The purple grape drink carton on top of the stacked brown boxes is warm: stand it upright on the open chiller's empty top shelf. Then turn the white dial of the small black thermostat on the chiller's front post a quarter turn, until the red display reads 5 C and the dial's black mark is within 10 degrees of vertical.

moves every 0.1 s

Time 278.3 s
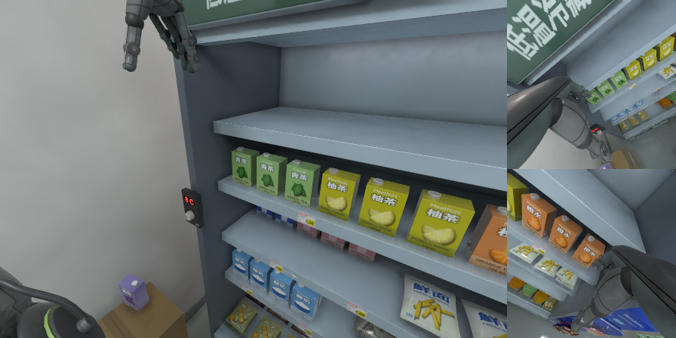C525 R669562266500600500557500582114t518487647i525624648m505625649r485625645l467623622e668568186 L459496362500600500443500418115t518513647i525376648m505376649r485375645l467377622e388478286

R499499499 L498500499
L497504500500500501500t500497501i500504501m500504500r500504500l500503501
L496511503500499503500t500493501i500507501m500507500r500507500l500505503
L493525507499498505500t500490501i500509500m500510500r500510500l500507504
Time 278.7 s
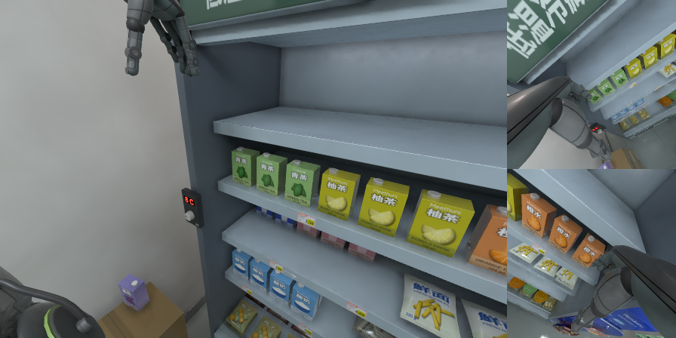C525 R669562266500600500557500582114t518487647i525624648m505625649r485625645l467623622e668568186 L459499362498600500443499418108t518507648i525382650m505381649r485380645l466381624e388478287

L489539512499498508500t500495500i500504500m500505500r500505500l500506503
L486551516499498511500t500496500i500504500m500505500r500505500l500502501
L484558519499497513500i500502500m500501500r500503500l500501500
L483561520499497514500t500490501i500506500m500503500
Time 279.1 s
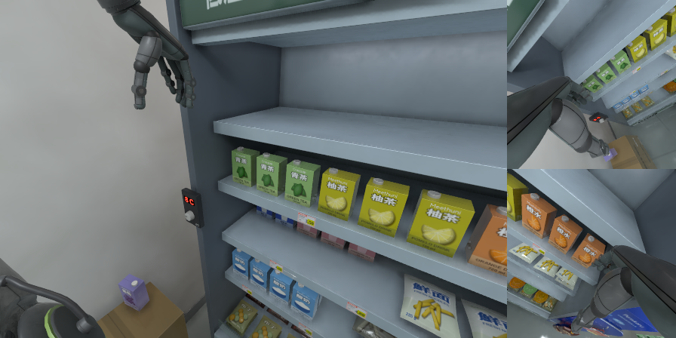C525 R669562266500600500557500582114t518487647i525624648m505625649r485625645l467623622e668568186 L454517368485599497447490416097t518502648i525388649m505386649r485386645l467388628e384484295

L484562519500498514500t500499500i500501500
L484562518500498514500t500495500i500502500m500503500
L483562517500498513500t500503499i500498500m500501500
L483562517501499513500
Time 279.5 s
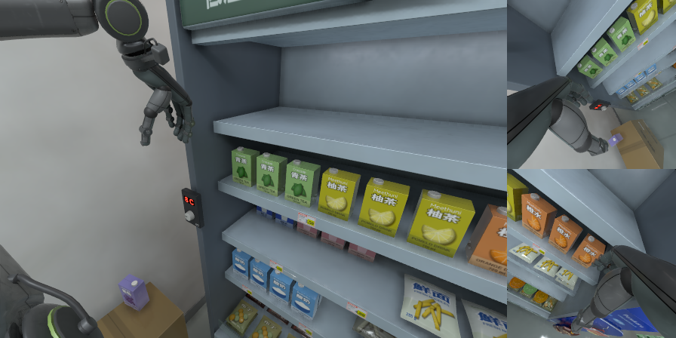C525 R669562266500600500557500582114t518487647i525624648m505625649r485625645l467623622e668568186 L447539375469595496452481415092t518498648i525389649m505389649r485387645l468390629e380493307

L482562516501499513500m500499500
L481562516501499512500
L480563515501499512500t500501500
L480563515501500511500
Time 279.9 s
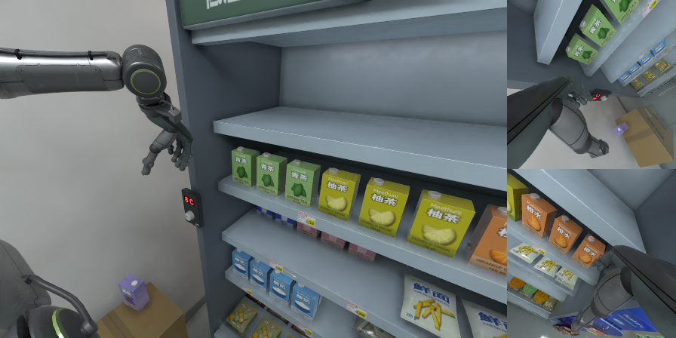C525 R669562266500600500557500582114t518487647i525624648m505625649r485625645l467623622e668568185 L441561381456589496456474414095t518501648i525388649m505388649r485387645l468390629e377506320

L478563514501500511500
L477562513502500510500
L476562512502500509500e493540520
L476561511503501508500e495529512
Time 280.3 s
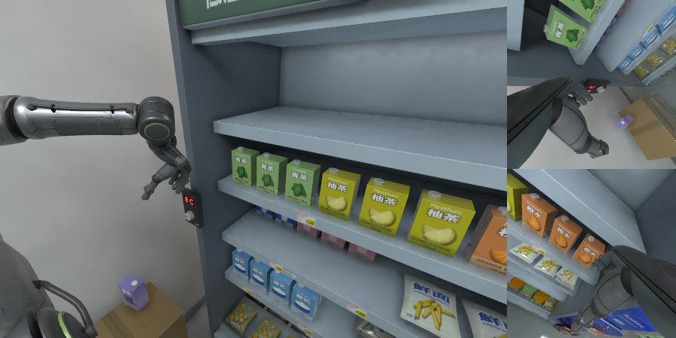C525 R669562266500600500557500582114t518487647i525624648m505625649r485625645l467623622e668567185 L433583386445584497460470413096t518501648i525388649m505388649r485387645l468390629e374521329

L475558510503501507500e498517506
L473556509503501506500e495524505
L471557509503501506500
L470558510504501505500
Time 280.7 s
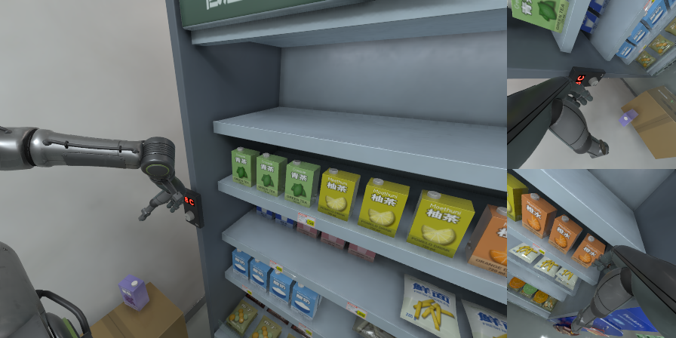C525 R669562266500600500557500582114t518487647i525624648m505625649r485625645l467623622e668568185 L424603391439579500461470413096t518501648i525388649m505388649r485387645l468390629e371530332

L469560511505500504500
L468560511505500503500
L469560511505500503500
L469559511506501502500
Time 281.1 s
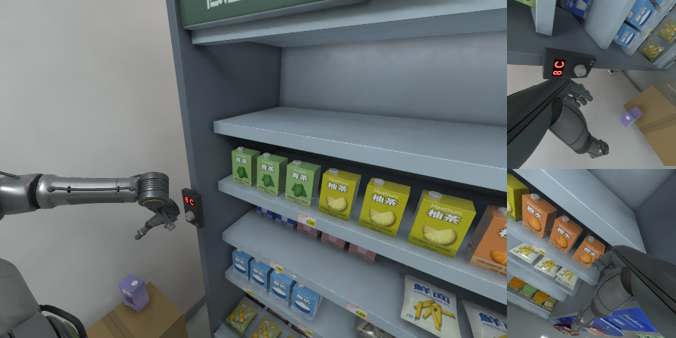C525 R669562266500600500557500582114t518487647i525624648m505625649r485625645l467623622e668568185 L414625395436577504462473411096t518501648i525388649m505388649r485387645l468390629e365554330

L469559511507501502500
L469558511507501502500
L469559510507501502500
L469560511508500502500
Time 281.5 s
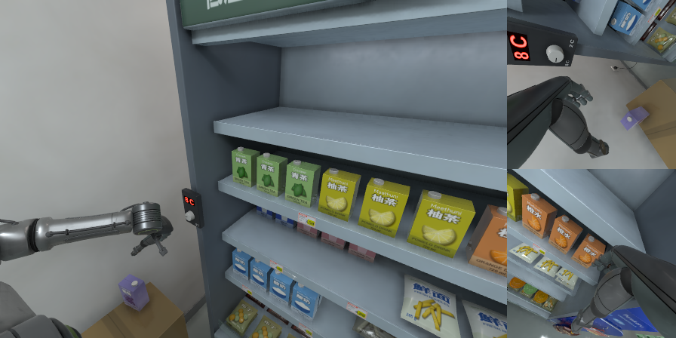C525 R669562266500600500557500582114t518487647i525624648m505625649r485625645l467623622e668568185 L404645400435575511462480410096t518501648i525388649m505388649r485387645l468390629e361578323

L469560511508500501500
L470560511508500501500
L471560511508501502500
L471561510509501502500
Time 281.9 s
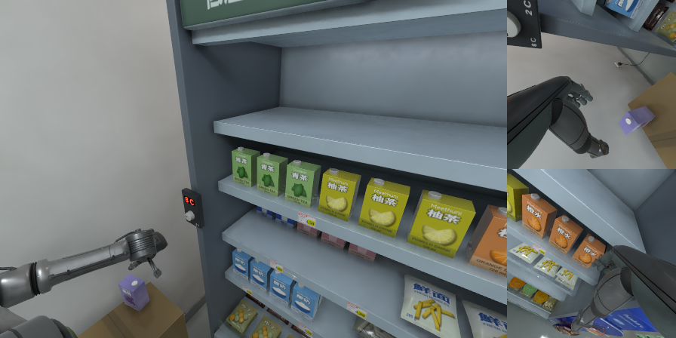C525 R669562266500600500557500582114t518487647i525624648m505625649r485625645l467623622e668568185 L394666405433573517463488408096t518501648i525388649m505388649r485387645l468390629e361601312

L472562510509501503500
L472562510509501503500
L473561510508501503500
L475557510508501503500
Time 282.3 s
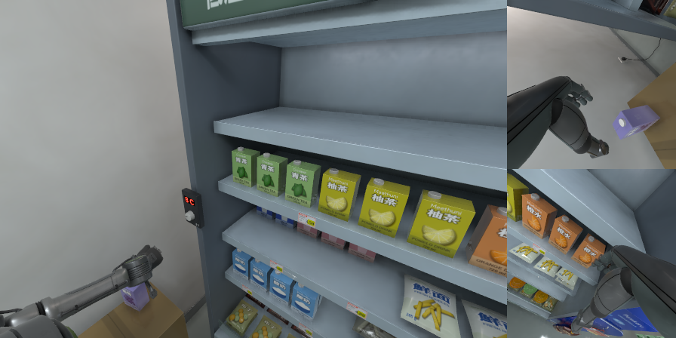C525 R669562266500600500557500582114t518487647i525624648m505625649r485625645l467623622e668568185 L384688409431568524463495407096t518501648i525388649m505388649r485387645l468390629e368621302

L478551509507501503500
L483541507505501503500
L487530504503501502500
L492519501502501501500
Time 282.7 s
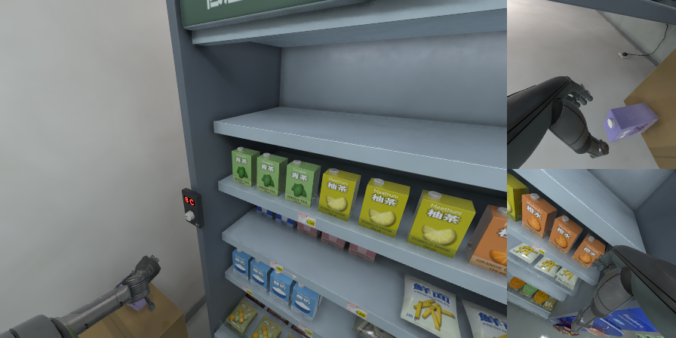C525 R669562266500600500557500582114t518487647i525624648m505625649r485625645l467623622e668568185 L378702411429565528462499407096t518501648i525388649m505388649r485387645l468390629e375632299

hold
L498502499
hold
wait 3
L499498499
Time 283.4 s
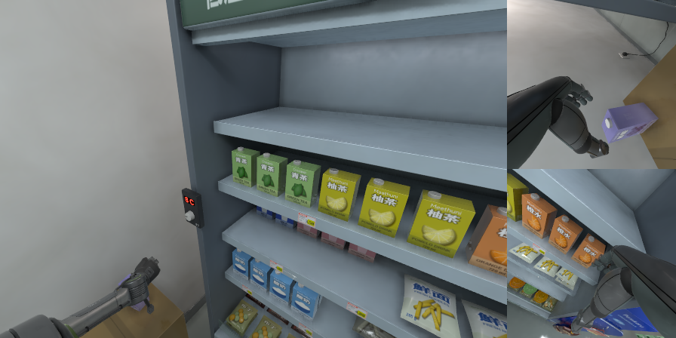C525 R669562266500600500557500582114t518487647i525624648m505625649r485625645l467623622e668568185 L378703411429565529462500408096t518501648i525388649m505388649r485387645l468390629e376633299

hold
hold
hold
L497505500501500502500
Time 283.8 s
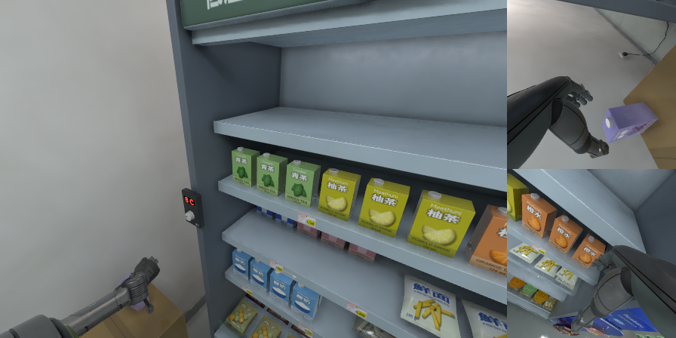C525 R669562266500600500557500582114t518487647i525624648m505625649r485625645l467623622e668568185 L377703411429565529462500408096t518501648i525388649m505388649r485387645l468390629e376633299

L493512502502500505500
L487523505504500508500
L482531508505500511500
L480537508506500512500
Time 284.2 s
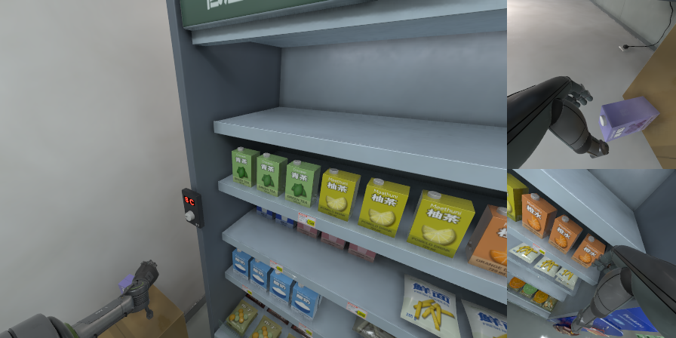C525 R669562266500600500557500582114t518487647i525624648m505625649r485625645l467623622e668568186 L372711414423556531462500407096t518501648i525388649m505388649r485387645l468390629e382638300

L480537508506500512500
L482535507505500511500
L484531506504500511500
L486526505504500509500
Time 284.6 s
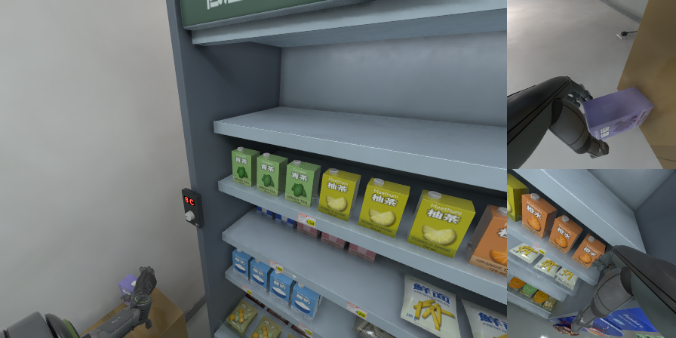C525 R669562266500600500557500582114t518487647i525624648m505625649r485625645l467623622e668568185 L365722417416543534462500407096t518501648i525388649m505388649r485387645l468390629e395646305

L489522504503501508500t500497500i500501500m500502500r500502500l499498499
L490517503503501506500t500498500i500499500m500501500r500503500
L493513502502500504500t500493501i500502500m500502500r500506500l499500500
L494509501501500503500t500498500i500501500r500501500
